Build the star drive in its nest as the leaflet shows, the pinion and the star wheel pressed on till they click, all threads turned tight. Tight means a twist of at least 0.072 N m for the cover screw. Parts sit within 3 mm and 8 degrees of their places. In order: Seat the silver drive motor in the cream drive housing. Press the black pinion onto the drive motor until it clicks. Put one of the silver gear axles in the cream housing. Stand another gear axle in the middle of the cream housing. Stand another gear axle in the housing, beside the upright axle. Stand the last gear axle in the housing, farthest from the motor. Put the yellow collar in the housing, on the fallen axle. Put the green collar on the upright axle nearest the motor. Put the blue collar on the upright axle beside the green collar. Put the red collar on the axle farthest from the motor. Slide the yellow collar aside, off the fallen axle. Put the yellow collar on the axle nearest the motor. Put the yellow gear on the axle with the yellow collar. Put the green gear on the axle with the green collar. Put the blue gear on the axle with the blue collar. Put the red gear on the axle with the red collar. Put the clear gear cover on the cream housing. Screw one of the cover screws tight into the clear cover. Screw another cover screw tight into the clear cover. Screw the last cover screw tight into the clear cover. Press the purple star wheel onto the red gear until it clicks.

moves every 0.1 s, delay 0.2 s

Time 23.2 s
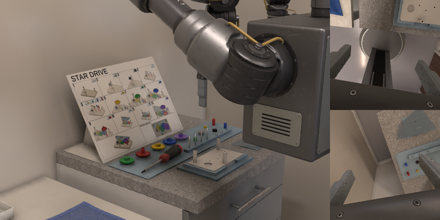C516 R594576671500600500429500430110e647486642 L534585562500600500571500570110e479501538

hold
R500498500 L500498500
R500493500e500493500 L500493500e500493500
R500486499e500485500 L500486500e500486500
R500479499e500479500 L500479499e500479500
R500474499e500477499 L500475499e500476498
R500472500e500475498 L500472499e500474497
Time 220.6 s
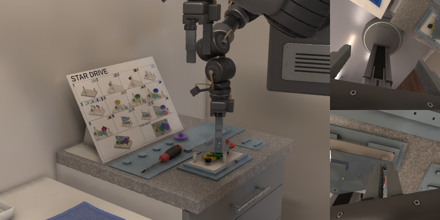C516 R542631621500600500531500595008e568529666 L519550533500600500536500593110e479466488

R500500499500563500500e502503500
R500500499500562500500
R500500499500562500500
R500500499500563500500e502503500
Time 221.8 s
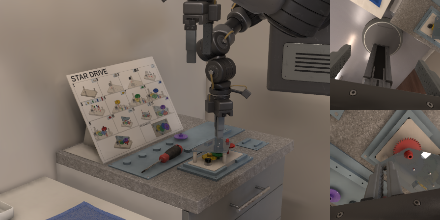C516 R542631621500600500514500401008e571533666 L519550533500600500536500593110e479466489

hold
R500500500500503500500
R500500500500496500500
R500500500500475500500
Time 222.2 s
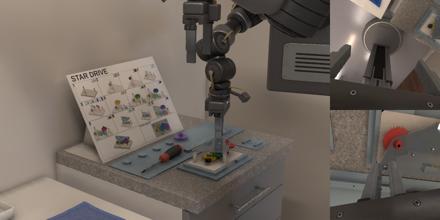C516 R542631621500600500470500405014e571534666 L519550532500600500536500593110e479466489

R500500500500452500500
R500499500500440500500
R500499500500437500500e498495501
R500500500500437500500
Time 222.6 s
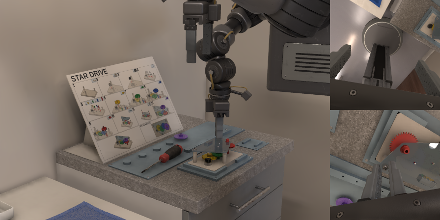C516 R542631621500600500513500401014e571534666 L519550533500600500536500593110e479466489

R500500499500437500500
R501500499500437500500e497497499
R500500500500438500500
R500500500500437500500
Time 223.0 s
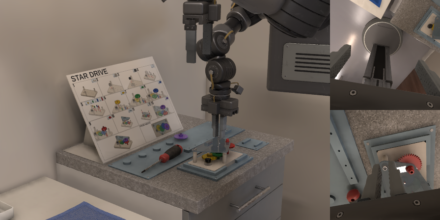C516 R542631621500600500585500448014e570532666 L519550533500600500536500593110e479466489

R500500500500437500500e497495500
R500500500500437500500
R500499500500438500500
R500499500500437500500
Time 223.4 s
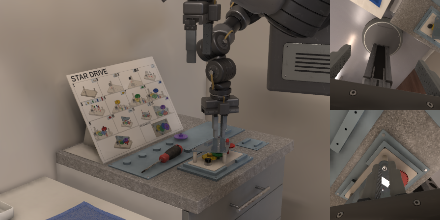C516 R542631621500600500594500534014e569531666 L519550533500600500536500593110e479466489

R500500500500437500500e496494500
R500500500500438500500
R500500500500437500500
R500500499500437500500
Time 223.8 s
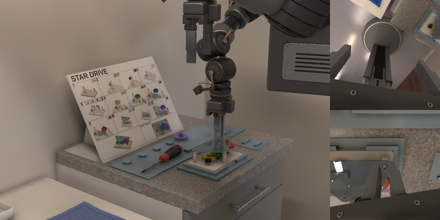C516 R542631621500600500533500594014e568529666 L519550533500600500536500593110e479466489

R500500500500437500500e497496499
R500500500500437500500
R500500500500437500500
R501500500500438500500e497496499
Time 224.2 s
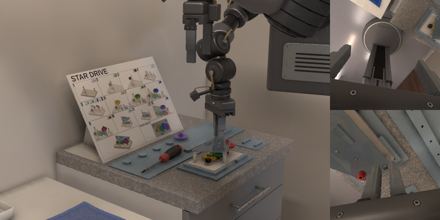C516 R542631621500600500447500585014e567528666 L519550533500600500536500593110e479466489

R500499500500437500500
R500499499500437500500
R500500499500441500486
R500500500500462500500
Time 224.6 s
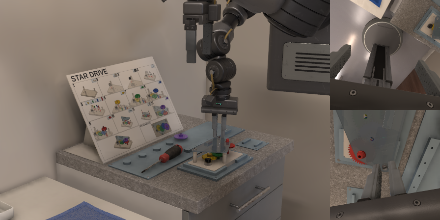C516 R542631621500600500401500512014e565526665 L519550533500600500536500593110e478466489

hold
hold
R500500500500500500500
hold
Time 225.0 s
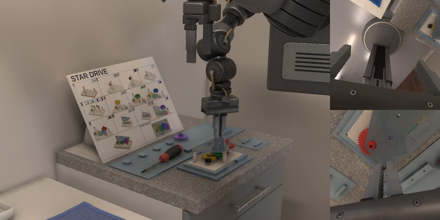C516 R542631620500600500405500468007e565526665 L519550533500600500536500593110e479466489

hold
R500500500500525500500e499499500
R500500500500550500500
R500500500500562500500
R500500500500562500500e503504501
R500500500500562500500
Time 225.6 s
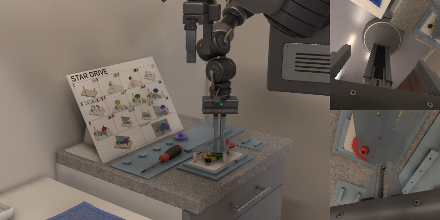C516 R542631620500600500401500512007e565526665 L519550532500600500536500593110e479466489

R501500500500563500500
R501500500500563500500e502501501
R500500500500563500500
R500500499500562500500
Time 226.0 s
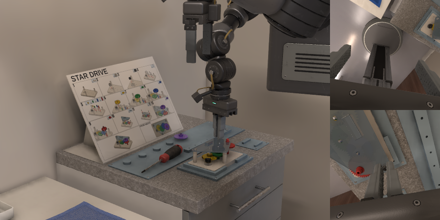C516 R542631621500600500446500584007e567528666 L519550533500600500536500593110e479466488

R501500499500563500500
R501500499500563500500
R501500499500563500500e502502501
R501500499500563500500
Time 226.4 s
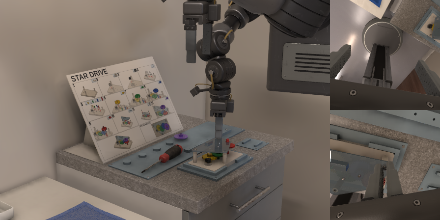C516 R542631621500600500532500595007e568529666 L519550533500600500536500593110e479466488

R501500499500562500500
R500500499500563500500
R500500499499563500500e502502500
R500500499499563500500
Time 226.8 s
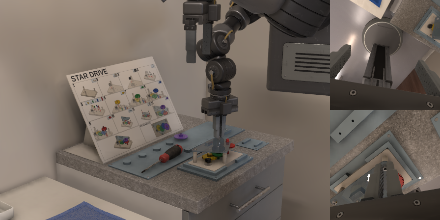C516 R542631621500600501594500535007e569531666 L519550533500600500536500593110e479466489

R500500499500563500500
R500500499500562500500
R500500499500562500500e501502500
R500500499500563500500
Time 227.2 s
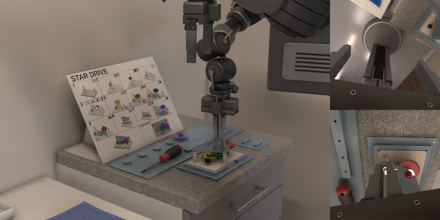C516 R542631621500600501586500449007e570532666 L519550533500600500536500593110e479466489

R499500499500563500500
R499500499500562501500e503503501
R499500500500558501510
R499500500500539501506
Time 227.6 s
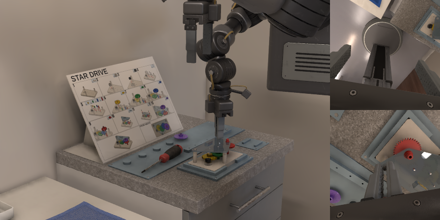C516 R542631621501600500515500401007e571533666 L519550533500600500536500593110e479466489

R500500500500516500500
hold
R500500500500496500500
R500500500500475500500
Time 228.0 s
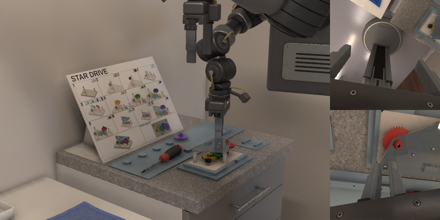C516 R542631621500600500470501405013e571534666 L519550532500600500536500593110e479466489

R500500499500452500500e498496501
R500500499500440500500
R500499500500438500500
R500499500500438500500e498496500
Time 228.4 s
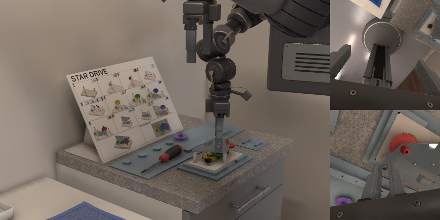C516 R542631621500600500514500401013e571534666 L519550533500600500536500593110e479466489

R500500500500438500500
R500500500500437500500
R500500500500437500500e496495499
R500500500500437500500
